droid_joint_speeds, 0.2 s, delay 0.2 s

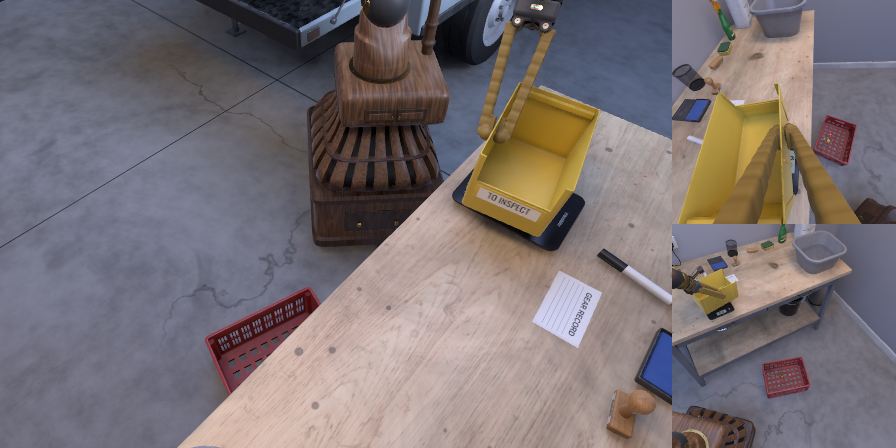R joints -16 9 120 -55 32 -90, 788 75 1063, 56 -29 -77, -51 -86 -5, 2. Camera 1402 -257 1587, -62 5 -78, 7 100 1

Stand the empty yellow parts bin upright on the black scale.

[-0.04, 0.10, 0.05, -0.21, -0.05, 0.27, 1.00]
